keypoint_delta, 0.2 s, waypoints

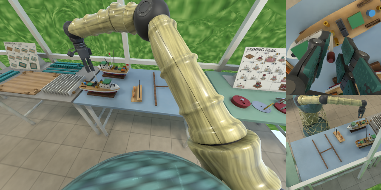R -385 350 625, 0 100 0, -59 0 81, 22. Base. Camera 1407, 0 71 71, 100 0 0

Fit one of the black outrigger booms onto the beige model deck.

R502476499500500500500501501 B500500500
